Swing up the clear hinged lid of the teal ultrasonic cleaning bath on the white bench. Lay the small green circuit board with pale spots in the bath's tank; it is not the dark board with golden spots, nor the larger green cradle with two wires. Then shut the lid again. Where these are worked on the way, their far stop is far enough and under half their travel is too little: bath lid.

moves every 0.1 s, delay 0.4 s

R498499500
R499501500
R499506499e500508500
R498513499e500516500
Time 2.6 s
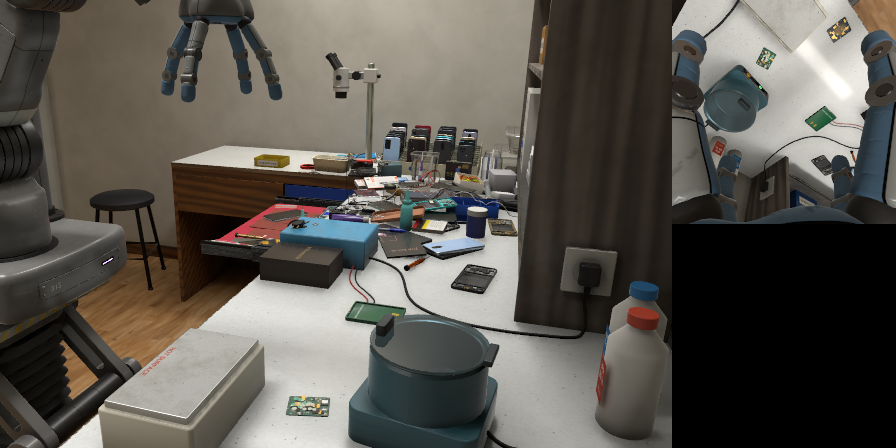C517 R465509426500600499528501596126t500427623i572500623m500572623r428500623e405476448

R498520500e499521500
R498523500e498520501
R498523500e498520501
R499520499e499520500
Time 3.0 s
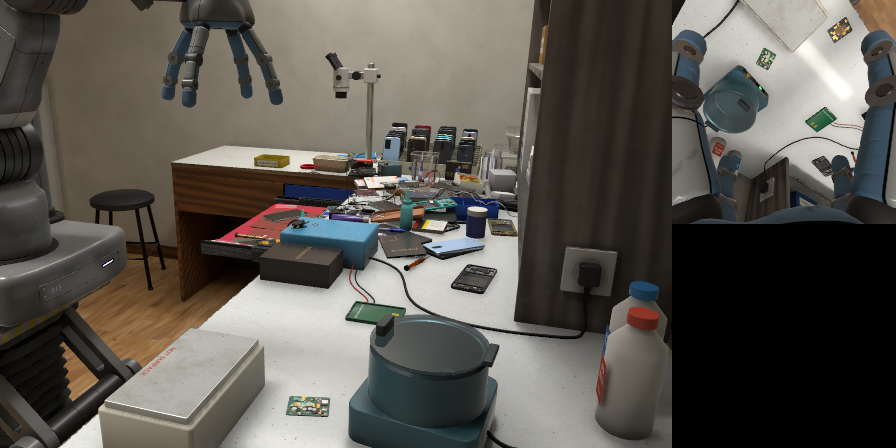C517 R465513426500600499528501596126t500427623i572500623m500572623r428500623e405479448

R499518500e500520500
R499517500e500520500
R498518500e500520500
R498520499e500520500
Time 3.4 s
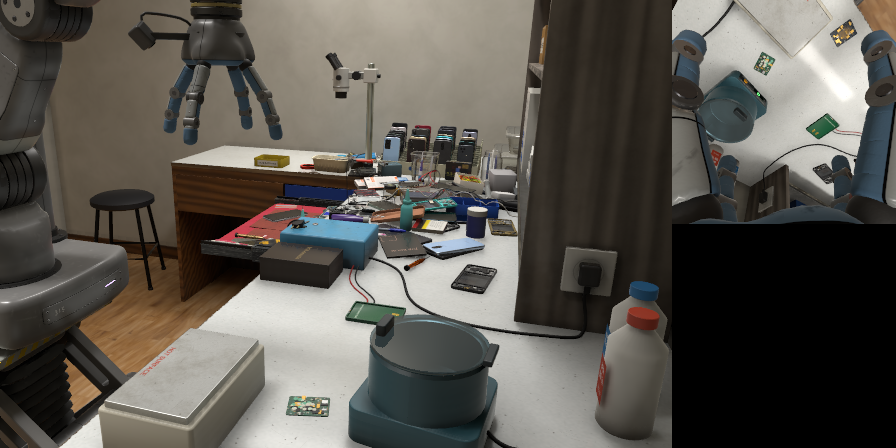C517 R465523426500600499528501596126t500427623i572500623m500572623r428500623e404488448

R499519499e500521500
R499518500e500520500
R498517500e500520500
R498513500e502522499
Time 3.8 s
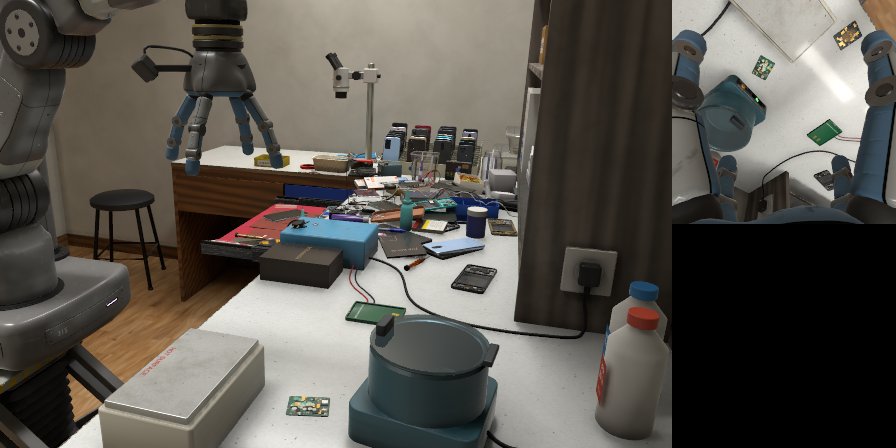C517 R465532426500600499528501596126t500427623i572500623m500572623r428500623e404497448

Re503515499
R499500500
hold
R499500499
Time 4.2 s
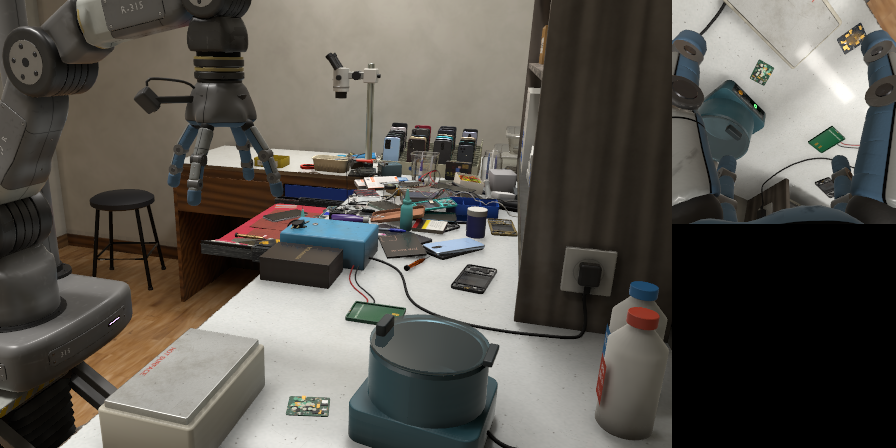C517 R465540426500600499528501596126t500427623i572500623m500572623r428500623e405506448

hold
Rt500502500i498500500m500498500r502500500
R503503500500510498500t500512500i488500500m500488500r512500500
R509507500500524496500
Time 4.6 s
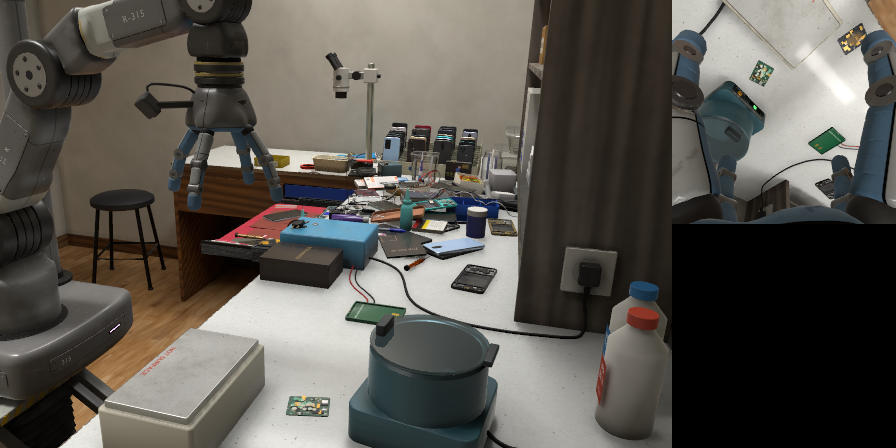C517 R465540426500600499528501596126t500427623i572500623m500572623r428500623e405507448

R512510500500531494500t500510499i489500499m500489499r511500499
R513511500500533494500t500507499i490500499m500490499r510500499
R513510500501533493500t500506500i489500500m500489500r511500500
R514510499502533493500t500505500i488500500m500488500r512500500
R514510499502533493500t500506500i488500500m500488500r512500500
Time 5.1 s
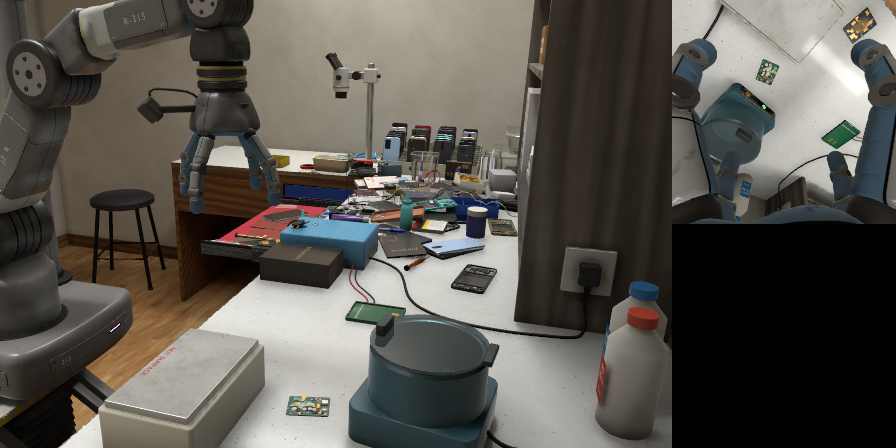C517 R468543426504600499550499587110t500438624i562500624m500562624r438500624e405507448

R514511500503533493500t500507500i488500500m500488500r512500500
R513510500504533492500t500508500i489500500m500489500r511500500
R513510499504532492500t500509500i495500500m500495500r505500500
R514510500504532492500t500509500i496500500m500496500r504500500
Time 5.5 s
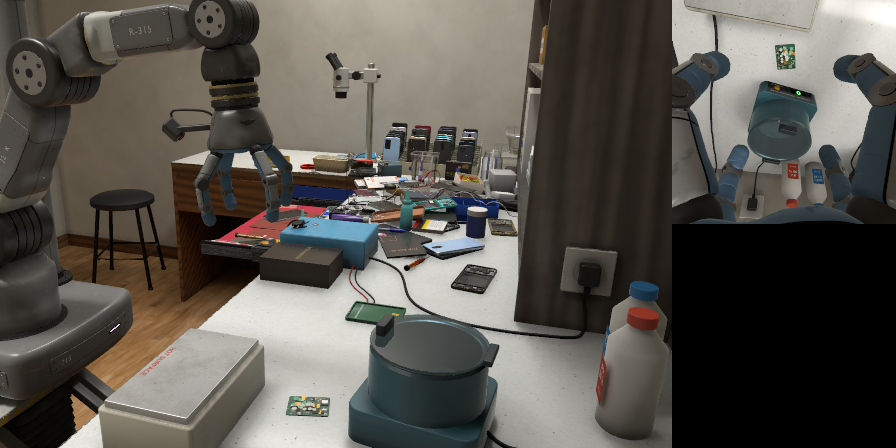C517 R475548426513599497585491552091t500445623i549500623m500549623r451500623e405507449

R514511500505532491500t500510500
R514511500506532491500t500504499i490500498m500490498r510500498
R513510500506532491500t500501500i499500500m500499500r501500500
R513510499507531490500t500502500
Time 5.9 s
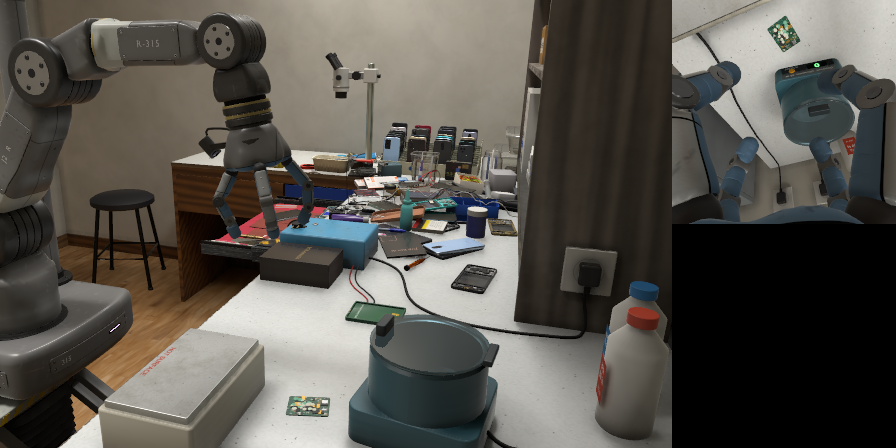C517 R482553426522597494598479504071t500455623i539500623m500539623r461500623e405507449

R514511499507531490500
R514511500508531490500
R514511500509531489500
R514511500509531488500
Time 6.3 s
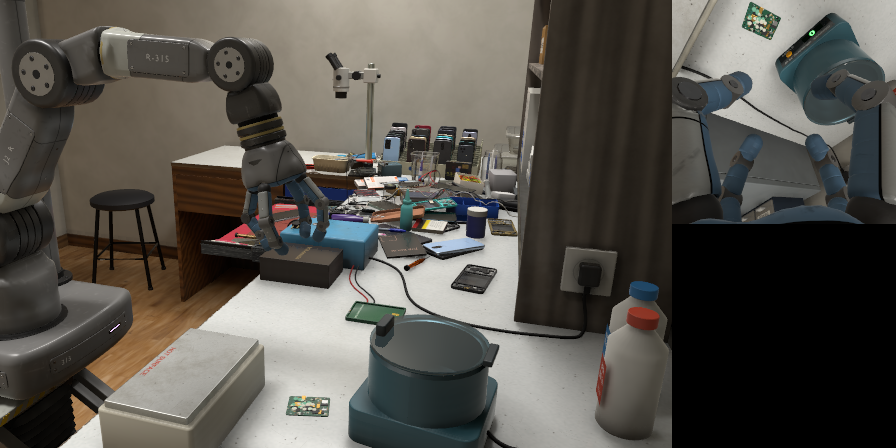C517 R489558427531595489584468457060t500461623i534500623m500534623r466500623e406507450

R513511500509530488500
R513510500510530488500
R513510499511529488500
R513511499512529488500
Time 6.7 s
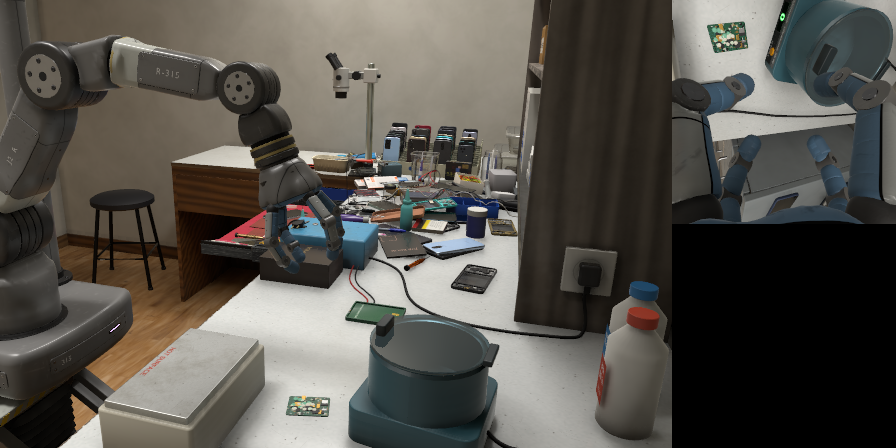C517 R496563426539591485549465420060t500463623i537500623m500537623r463500623e408508451

R514511500512529487500
R514511500513528487500
R513510500513527487500
R508507499509520490500
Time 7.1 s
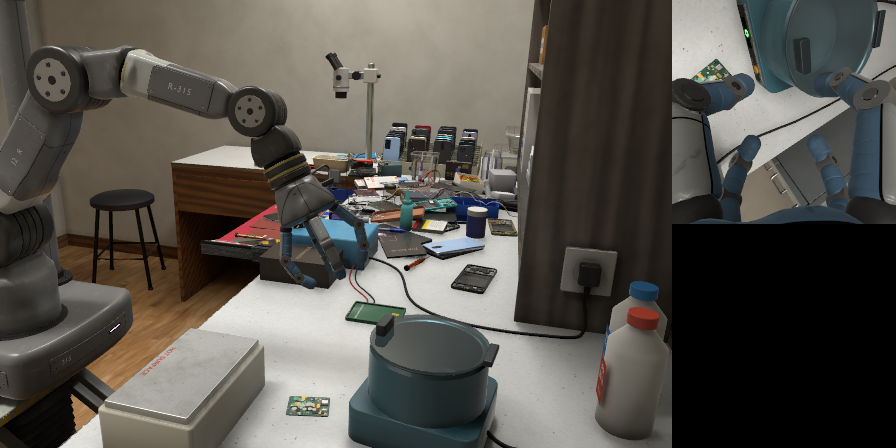C517 R503568426547586479503475403060t500463623i537500623m500537623r463500623e410510452

R503502500
hold
R499498500501500500500
R498499499
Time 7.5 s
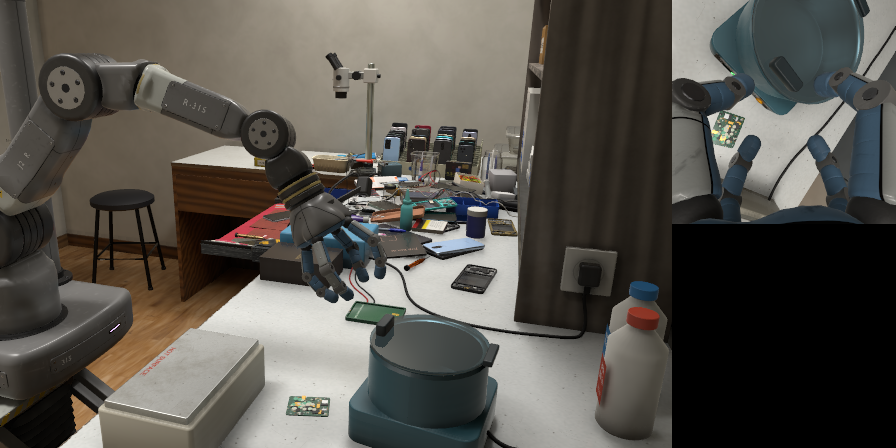C517 R509573427553581475461497408060t500463623i537500623m500537623r463500623e414512452

hold
R499499499
R503504498498500497500
R507512495497500494500
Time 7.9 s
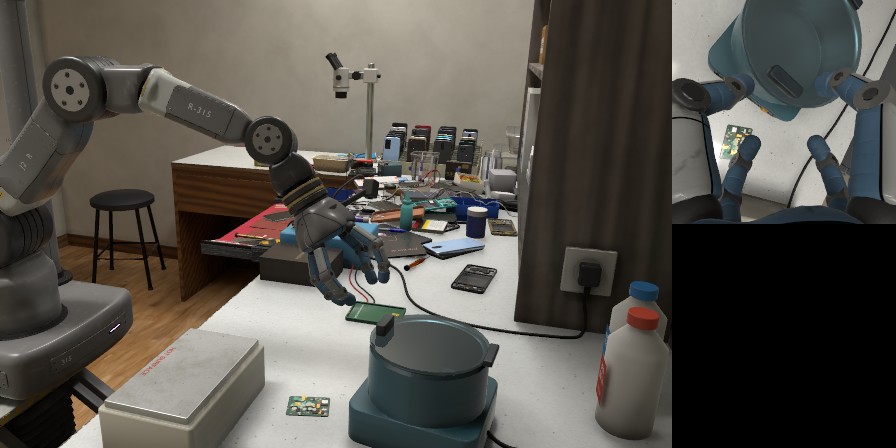C517 R510573427554580474457500410060t500463623i537500623m500537623r463500623e414512452

R509517494497499493500
R510518494497499493500
R509515495497500495500
R507512496
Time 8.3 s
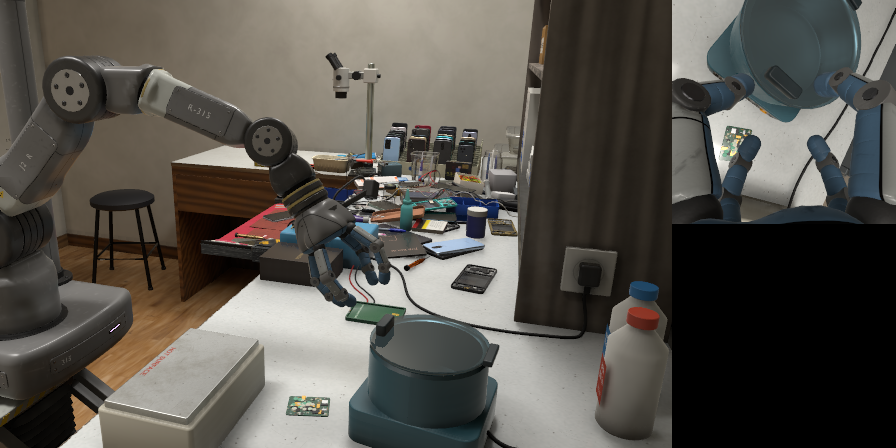C517 R511575426556578473457500410060t500463623i537500623m500537623r463500623e415513452

R505508497500500499500
R503503497
R500501498
hold
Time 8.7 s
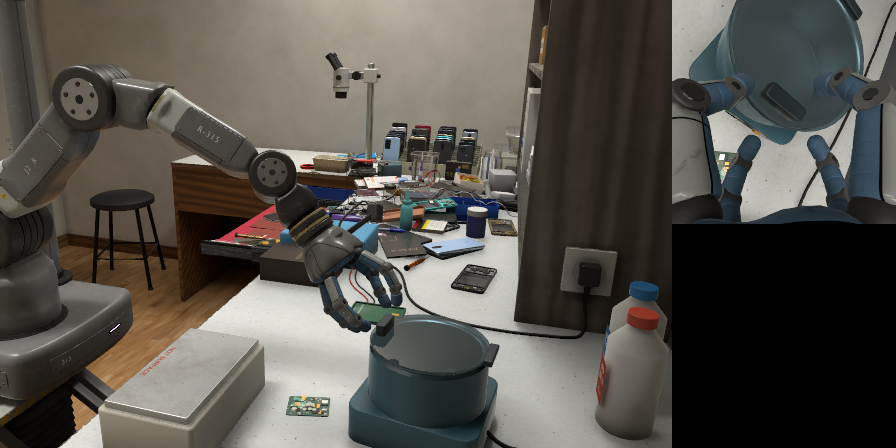C517 R516583424562572470457499409060t500463623i537500623m500537623r463500623e419517451

hold
Rt500502500i498500500m500498500r502500500
Rt500512500i488500500m500488500r512500500
hold
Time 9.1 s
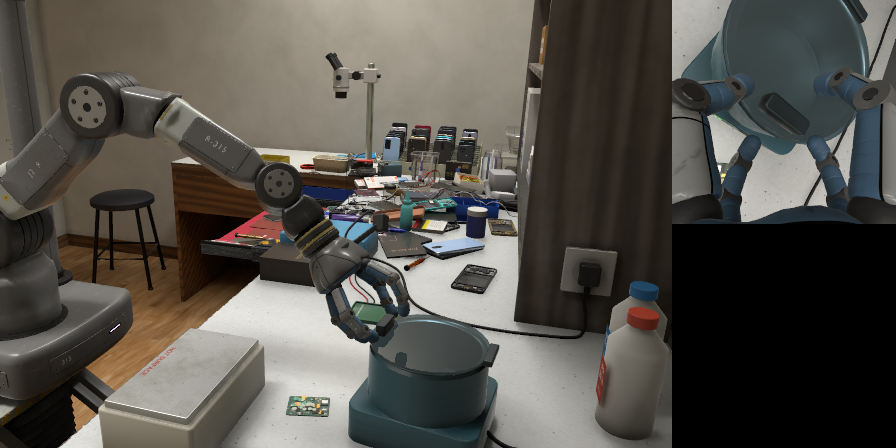C517 R517585423563572470458500409060t500463623i537500623m500537623r463500623e420518451

Rt500504500i497500500m500496500r503500500
Rt500502500i495500499m500495499r505500499
Rt500503499i496500499m500496499r504500499
hold
hold
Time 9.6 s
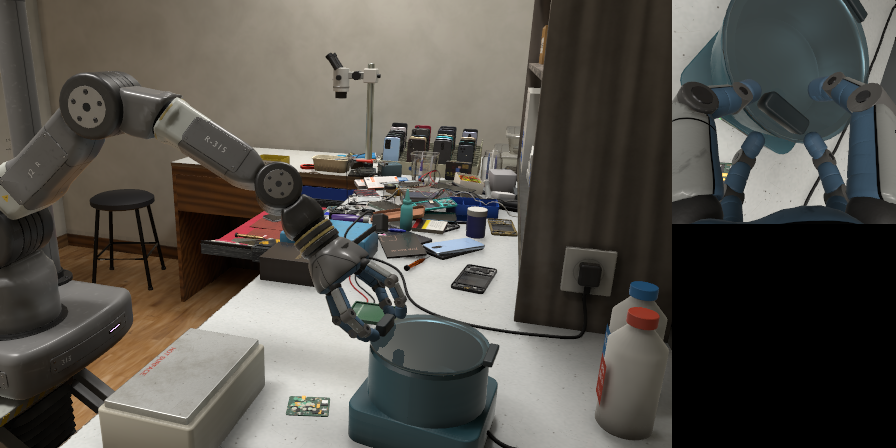C517 R517585423563572470458500409042t500473623i528500623m500528623r472500623e420518451

hold
Ri499500500
hold
hold
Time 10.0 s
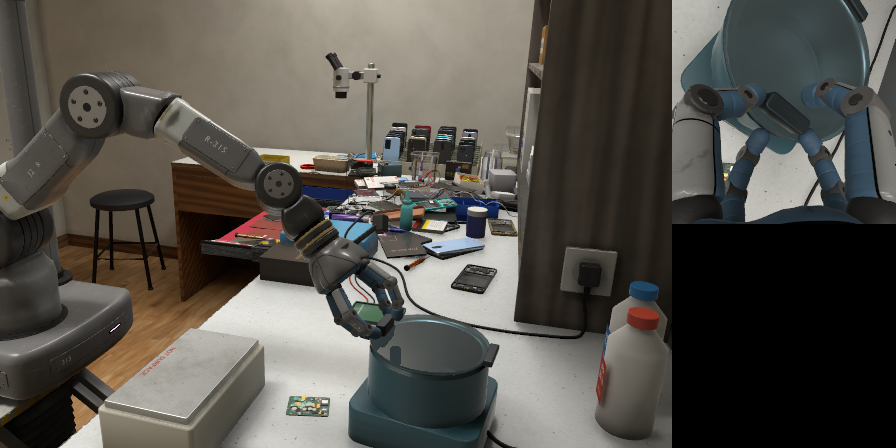C517 R517585423563572470458500409038t500473623i524500622m500525623r474500623e420518451

hold
hold
R499498499
R498497498
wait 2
R499496499
R500492499t500504499i498500499m500497499r504500499
R501488499
R501486498r503500499
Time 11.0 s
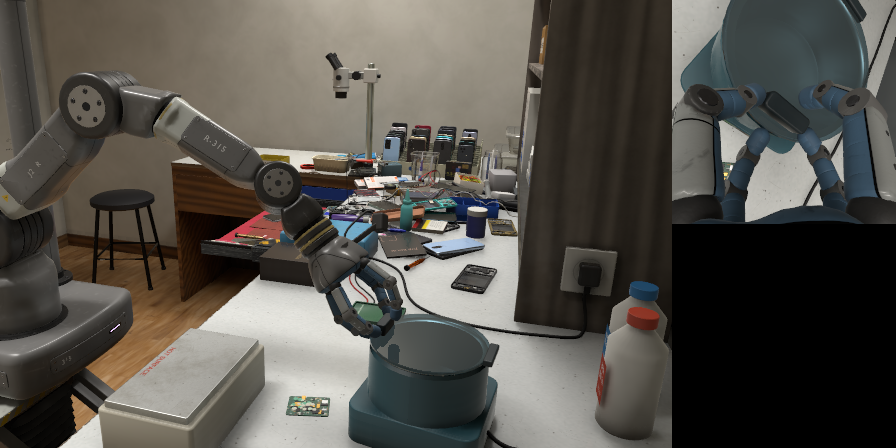C517 R517584423563572470458500409038t500473623i524500622m500525622r475500623e419517451

R502484497i498500499m500496499
R504481497t500504499i499500500
R505479496
R507478495
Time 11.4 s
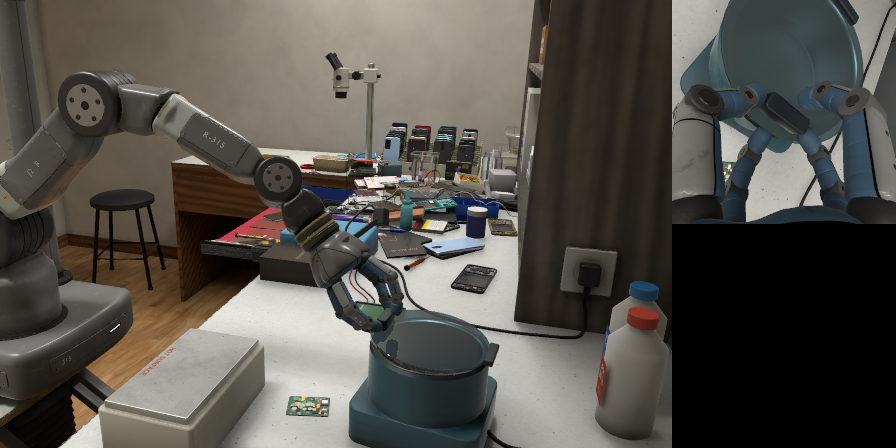C517 R518581423563572470458500409037t500474623i522500622m500524622r478500622e419517451

R509479494
R511479493500500499500t500503499m500498499
R515479491500500496500t500501500m500499500
R519480489500500493500t500499500i501500500m500501500r498500500
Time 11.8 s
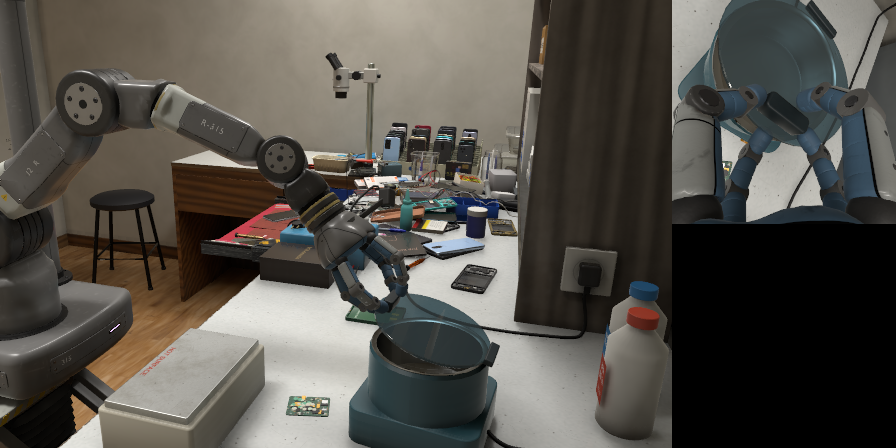C517 R520573422563572471458500409036t500474623i521500622m500524622r478500622e419517450

R519479488501501490500t500497500i504500500m500503500r496500500
R518477487501501488500t500495500i506500500m500506500r494500500
R517477486501501487500t500492500i510500501m500508501r491500501
R517479485501502486500t500493499i509500501r492500501
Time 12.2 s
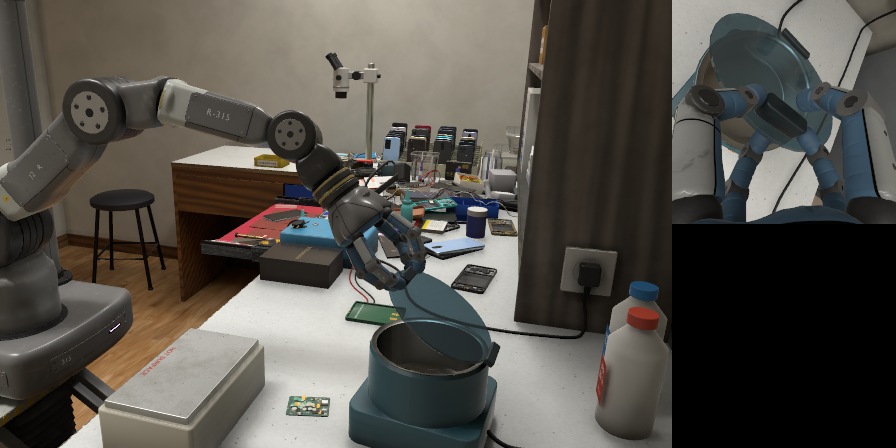C517 R526564419565570471458501409037t500473623i521500622m500524622r478500622e423521449

R518481483501503485500t500496499i507500501r494500501
R518485480502503484500t500501500m500503500r496500501
R518489478501503484500
R517493476501504485500m500501500
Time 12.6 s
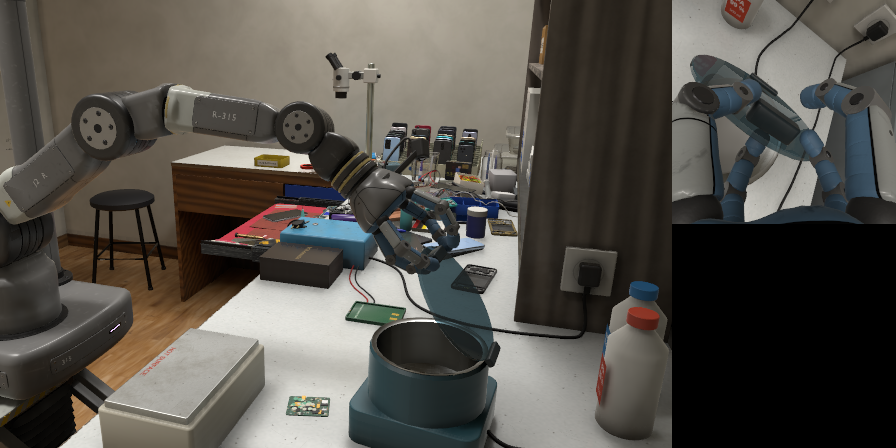C517 R535554413576558471457511410050t500467623i528500622m500530623r471500622e426526446

R514497477500504486500
R511499479499503487500
R509501481498502489500
R507502484498502492500
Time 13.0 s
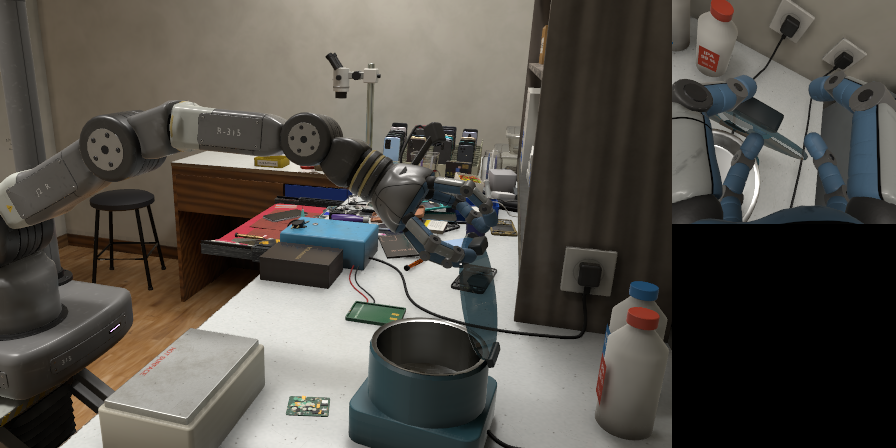C517 R544549405586540468457523413054t500466623i533500623m500534623r466500623e430535441

R503501491499501495500
hold
hold
hold
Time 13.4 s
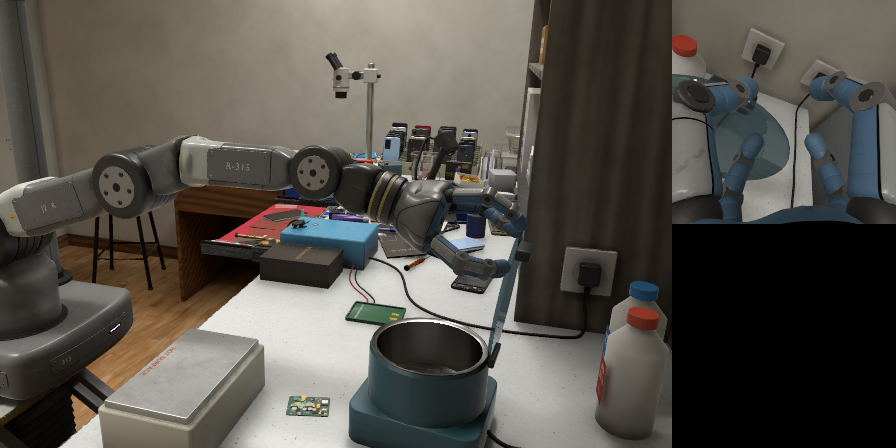C517 R549549396590524464458530414054t500466623i533500623m500534623r466500623e435548437

hold
hold
R491503502501501505500t500493500i507500500m500507500r493500500
R484507505503501510500
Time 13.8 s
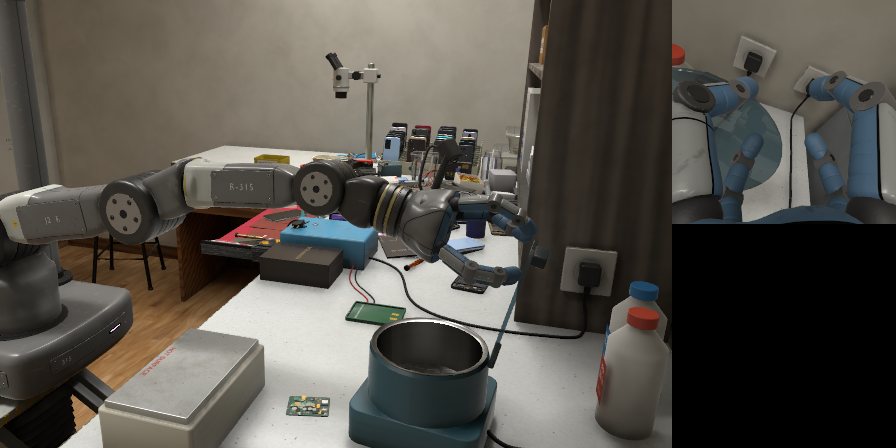C517 R550549394591522464458530414054t500466623i533500623m500534623r466500623e435550437

R480507507504500512500m500506500r494500500
R479509507504500513500
R472514510505501516500
R463519513505500520500
R459521515505499522500
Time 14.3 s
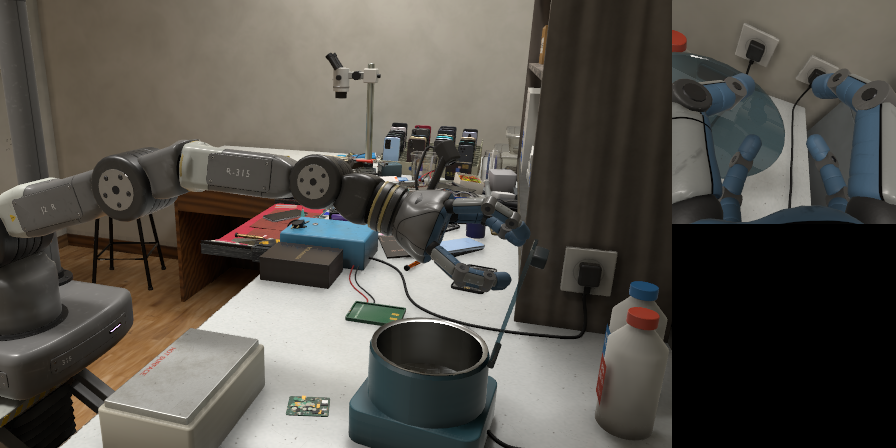C517 R546551396588531463455528415064t500461623i538500623m500539623r461500623e431537439

R460523515505499521500
R461524515505498520500
R461525515505497520500
R462526515505496520500
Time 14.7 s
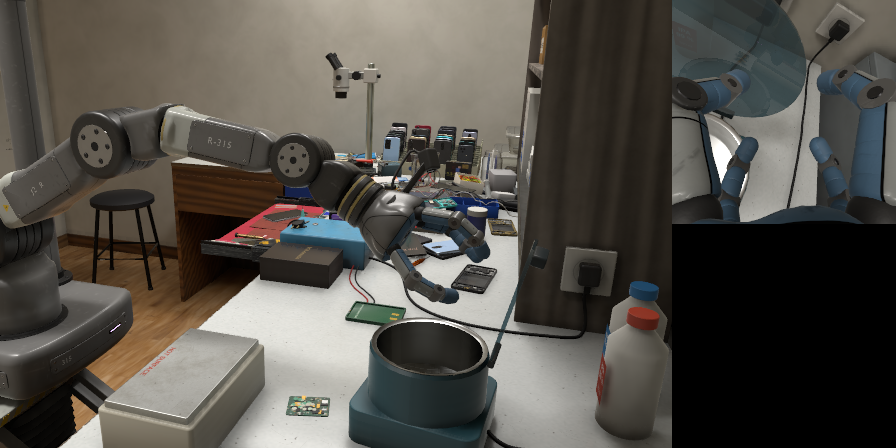C517 R532559400576555466448521417067t500460623i540500623m500540623r460500623e423524442

R464528516505494519500
R467530517505493519500
R469532517504491519500
R473534517504489519500
